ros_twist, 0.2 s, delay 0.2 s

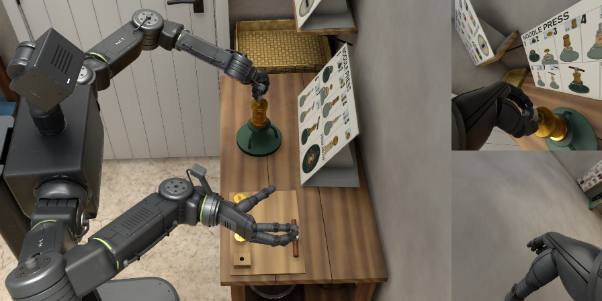R 526 -303 625, 96 27 -4, 27 -96 2, 81, tips 13 -10 103, 18 89 104, 3 90 105, -11 90 102, -24 88 86. L 576 421 227, 1 -1 -100, -64 -77 0, 24, tips 12 -20 105, 20 -57 105, 5 -57 106, -9 -34 56, -18 -33 50. Base. Camera 410 -873 1473, 2 65 -76, 100 -8 -4

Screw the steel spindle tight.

right_twist: {linear: {x: 0.000, y: 0.000, z: 0.000}, angular: {x: 0.00, y: 0.00, z: 0.00}}
right_gripper: {position: 0.081}
right_thumb: {thumb_x: 0.000, thumb_y: 0.000, thumb_z: 0.000}
right_index: {index_x: 0.000, index_y: 0.000, index_z: 0.000}
right_middle: {middle_x: 0.000, middle_y: 0.000, middle_z: 0.000}
right_ring: {ring_x: 0.000, ring_y: 0.000, ring_z: 0.000}
right_little: {little_x: 0.000, little_y: 0.000, little_z: 0.000}
left_twist: {linear: {x: -0.001, y: 0.000, z: -0.001}, angular: {x: -0.01, y: -0.01, z: -0.59}}
left_gripper: {position: 0.007}
left_thumb: {thumb_x: 0.004, thumb_y: -0.030, thumb_z: -0.007}
left_index: {index_x: -0.002, index_y: 0.009, index_z: -0.001}
left_middle: {middle_x: 0.000, middle_y: 0.018, middle_z: -0.005}
left_ring: {ring_x: 0.000, ring_y: 0.000, ring_z: -0.015}
left_little: {little_x: 0.004, little_y: 0.000, little_z: -0.010}
cmd_vel: {linear: {x: 0.000, y: 0.000}, angular: {z: 0.00}}
